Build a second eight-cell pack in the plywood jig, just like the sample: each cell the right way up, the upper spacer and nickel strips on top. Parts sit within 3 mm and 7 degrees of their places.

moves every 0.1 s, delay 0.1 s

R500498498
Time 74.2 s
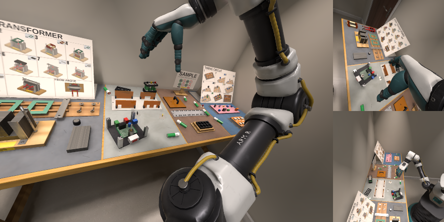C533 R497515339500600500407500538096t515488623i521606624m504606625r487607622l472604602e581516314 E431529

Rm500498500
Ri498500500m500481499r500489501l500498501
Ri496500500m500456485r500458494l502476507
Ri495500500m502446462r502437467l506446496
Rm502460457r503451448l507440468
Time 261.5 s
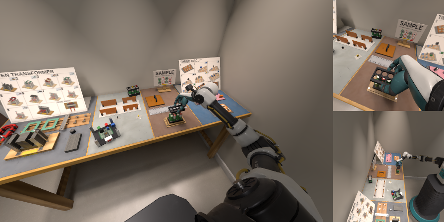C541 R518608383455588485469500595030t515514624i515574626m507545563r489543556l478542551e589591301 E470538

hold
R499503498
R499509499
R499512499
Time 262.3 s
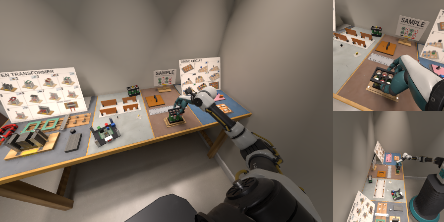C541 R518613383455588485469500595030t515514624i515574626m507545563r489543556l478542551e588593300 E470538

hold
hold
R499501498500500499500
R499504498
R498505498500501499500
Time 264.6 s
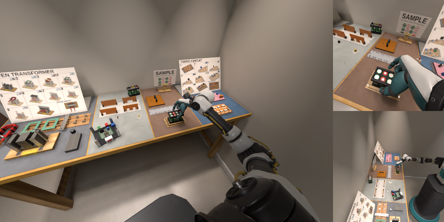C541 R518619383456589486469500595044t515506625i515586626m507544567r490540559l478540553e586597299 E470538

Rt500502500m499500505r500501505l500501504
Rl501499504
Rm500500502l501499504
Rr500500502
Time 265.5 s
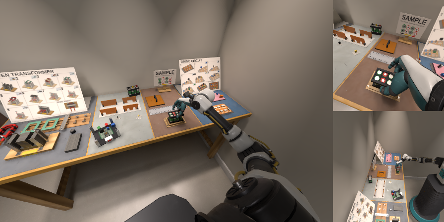C541 R517616383456589486469500595041t515508625i515586626m506543574r490540566l479539560e586597299 E470538

R469486505504485498500t500505500i500497500
R459496506505482498500t500511500i500491500
R458500506505481497500t500511500i500490500
R459503506506481497500t500510500i500489500
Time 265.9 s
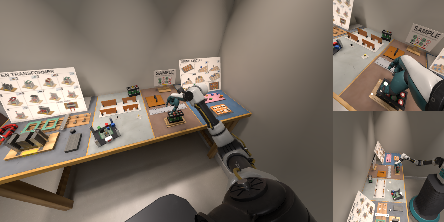C541 R505612385462591482450496587031t515515625i515580626m506543574r490540566l479539560e570603306 E470538

R460503506506481497500t500500499i500497499
R460504505506482497500t501505499i501492499m500500499r500500498l500500499
R459503505506481497500t500503500i500496500m500500501r499500500l500501500
R459504505506481497500r500500501l500500501
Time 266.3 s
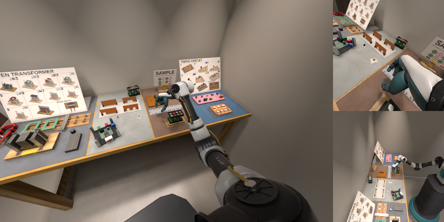C541 R487614388472594480426492567019t516523624i516570625m506543573r490540565l479539559e541606314 E470538

R460504505506481497500t499500500i500499500m500500501r500500501l500500501
R460504505506482497500t500506499i500493498m500500499r500500499l500500499
R460504505506482497500t500501500i499500500m500501500r500500499l500500499
R459504505506482498500r500500501
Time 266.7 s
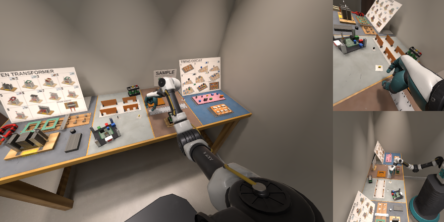C541 R473616391480596481412491548014t515526624i515566625m507543574r490540566l478539559e527601318 E470538

R461506504505482498500i500503501m500500501r500500501
R467511502505485498500
R474515500504488498500
R486511499
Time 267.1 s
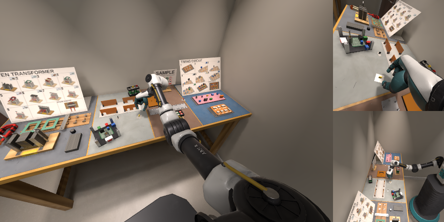C541 R459621393487598483404492525017t515525624i515569626m507543575r490540566l478539559e512589322 E470538

hold
R501499499501500500500
hold
hold
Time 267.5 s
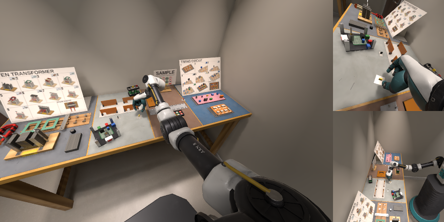C541 R456623393489598484403492521017t515524624i515569626m507543575r490540566l478539559e508585322 E470538

hold
R499507497t500502500i500497500
R498516496t501507499i501493499m500500498r500500498l501500499
R498521495500500501500t500502500i500497500m499500500r500500499l501500500
R498517497t500505499i500494499m500500499r500500499
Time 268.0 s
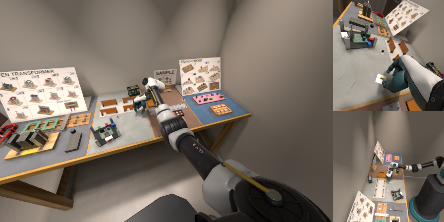C541 R456628392488598484403492521011t516528624i516565625m507543574r490540565l479539559e508586322 E470538

R499514497t499500500i500499500m500500501r500500501l500500501
R499510497t500505499i500495498m500500499r500500499l500500499
Rt500499501i499502501m500500501r500500501l500500501
Ri499503501
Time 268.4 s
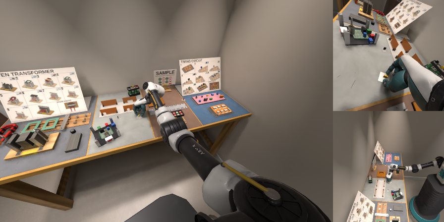C541 R455634392488598484403491521006t515531623i516561624m506543573r490540565l479539559e508588321 E470538

R500498498l500500501
Rt500505500i501494500
Ri501494500
Rt500506500i501493500
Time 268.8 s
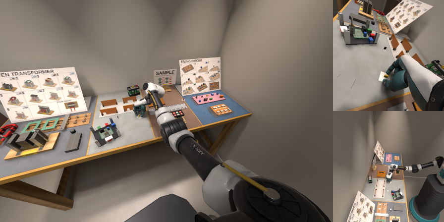C541 R455634392488598484403491521006t515532624i516561626m506543575r490540566l479539560e508588321 E470538

Rt500504500i501494500
Rt500504500i501494500
Rt500505500i501494499
Rt500505500
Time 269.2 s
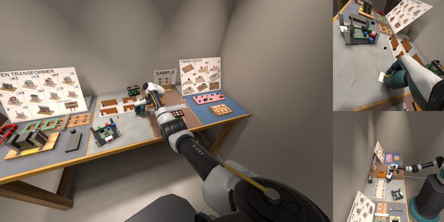C541 R455634392488598484403491521000t515537625i517554626m506543575r490540566l479539560e508588321 E470538

Rt500502499i500496499
Rt501506497i501492497m500500498r500500498l500500499
Rt501510496i502487495m500500497r500500497l501500497
Rt501512496m500500497r500500497
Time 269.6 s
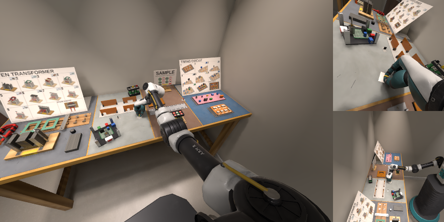C541 R455634392488598484403491521000t515538624i517552626m506543573r490540565l478539559e508588321 E470538

Rm500500497r500500497l501501497
Rm500500497r500500497
Rm500500497r500500497l500500498
Rm500500497r500500497l500500498
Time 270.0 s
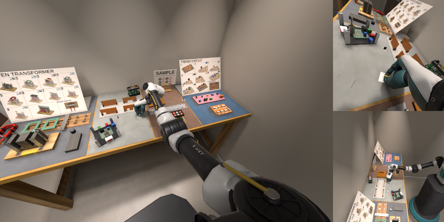C541 R455634392488598484403491521000t515538624i517552625m506543569r490540561l479540555e508588321 E470538

R500496498
R500485498m500500497r500501497l500501498
R501472499500501500500
R506460500500504499500m500500497l500501498
R513456500499507499500m500501498r500501499
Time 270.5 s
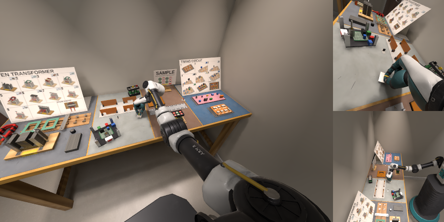C541 R456629392487598484403491522000t515538624i517552625m507543566r490541558l478541553e509588321 E470538

R523461501498512498500
R531470502497517497500
R535482502496519497500m500501499r499501499l500501499
R536490501497519497500
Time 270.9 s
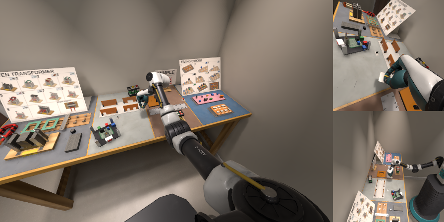C541 R464614393487598484407494538000t515538624i517552625m507544564r490541557l478541551e514592321 E470538

R536495500497519497500
R536497499498519497500
R537498498498519498500
R537497496499519498500
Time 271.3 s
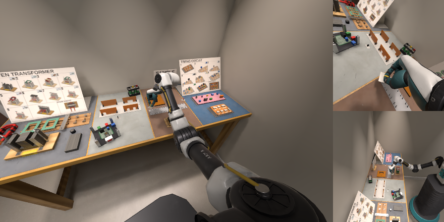C541 R479612394487598484421499561000t515538624i517552625m507545563r490542556l478542551e524599319 E470538

R537496495500519498500
R537495493500519498500
R537495491501520499500
R536494490502520499500
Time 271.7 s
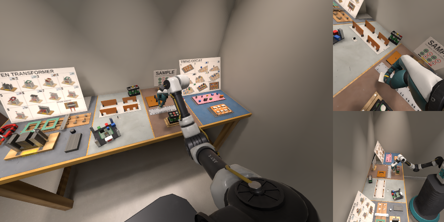C541 R494611392485598487441501581000t515538624i517552625m507545563r490542556l478542551e537605315 E470538

R536493487502519499500
R537492485503519500500
R535493482504518501500
R530496481504516502500
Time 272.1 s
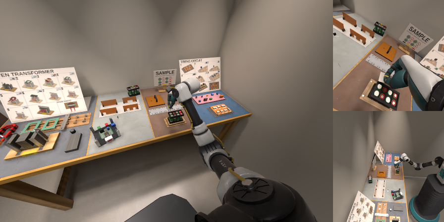C541 R509609388483598495466499594000t515538624i517552625m507545563r490542556l478542551e554609309 E470538

R519504485503510502500
R510511491502505501500t502512496i501490496r500501500
R502509496
hold
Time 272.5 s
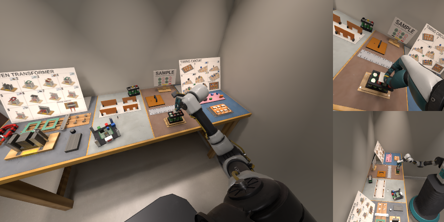C541 R518611383481598503482493598000t515538624i517552625m507545563r490542556l478542551e570608301 E470538

R499499499
hold
hold
hold
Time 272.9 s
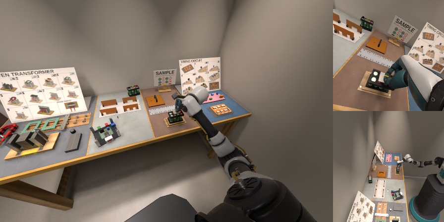C541 R519612383481598503482493598000t515538624i516552625m507545563r490543556l478542551e571609300 E470538

R499501499500499497500
R499503500500498494500
R498504500502498492500
R498504499502499492500
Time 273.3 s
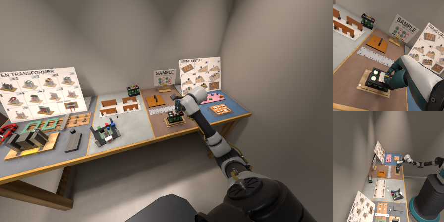C541 R519613383486599503480494598000t515538624i516552625m507545563r490543556l478542551e568610300 E470538

R499504498502500495500
R499502498
R498500498
R496499498
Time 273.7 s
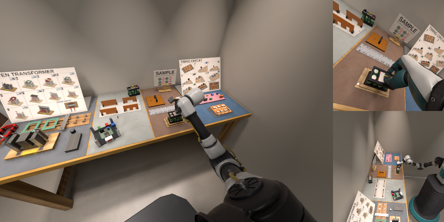C541 R519615383492600505479493598000t515538624i516552625m507545563r490543556l478542551e563614299 E470538

R497500498499500503500
R500500499498500506500
R503501500497500508500
R503500500497500508500
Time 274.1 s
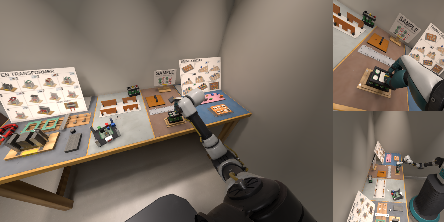C541 R518616383486599503479494598000t515538624i516552625m507545563r490543556l478542551e565613299 E470538

R502499499
R500499499500500502500
hold
hold
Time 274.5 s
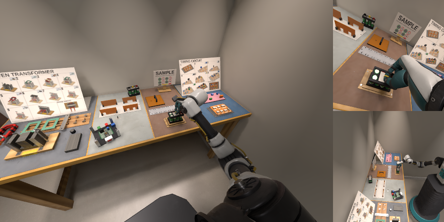C541 R518616383480598501480495598000t515538624i516552625m507545563r490543556l478542551e571610299 E470538

hold
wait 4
R500498499t501506498i501495498
R500497499t500501500i500499500
Rt500498500i500502500
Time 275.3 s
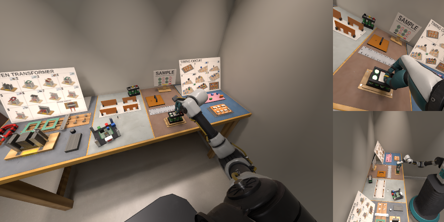C541 R519616383480598501480495598000t515538624i516553626m507545563r490543556l478542551e572609299 E470538

R499497499t500496500i499504500
Rt500489500i499512499m500500502r500499502l500499501
Rt500489500i499513500m500498506r500500504l501497503
Rt500494500i499509500m500499504r500499504l500499504
